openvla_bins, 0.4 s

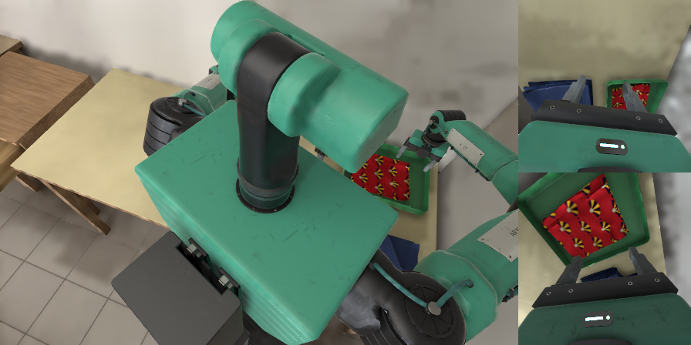R 552 -41 1015, -2 52 85, 82 50 -28, 90. L 223 -65 980, 0 48 88, 50 -76 41, 70. Base. Camera 1006, 4 -55 -84

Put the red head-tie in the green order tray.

130 109 109 122 125 129 208 128 128 128 128 128 128 163 128 128 128
